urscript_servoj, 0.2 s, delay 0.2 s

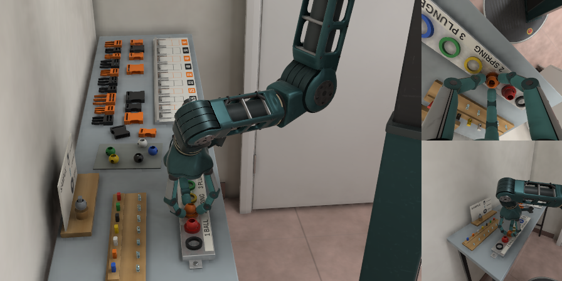R joints -63 3 95 -40 -108 -80, 274 230 34, 0 0 -100, -69 72 0, 27, tips 0 -21 152, 19 11 152, -19 11 153. Torso joints 769. Base. Camera -186 1033 738, 39 -77 -51, -89 -46 0
servoj([-1.0939, 0.0506, 1.6541, -0.6910, -1.8850, -1.4004])
rq_move(209)
set_thumb([0.000, -0.021, 0.152])
set_index([0.019, 0.011, 0.152])
set_middle([-0.019, 0.011, 0.153])
set_torso([0.769])
set_base([0.000, 0.000, 0.0000])

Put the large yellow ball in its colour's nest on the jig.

servoj([-1.0297, 0.0710, 1.7049, -0.7090, -1.9264, -1.4661])
rq_move(192)
set_thumb([0.000, -0.026, 0.152])
set_index([0.023, 0.013, 0.152])
set_middle([-0.023, 0.013, 0.153])
set_base([0.000, 0.000, 0.0002])
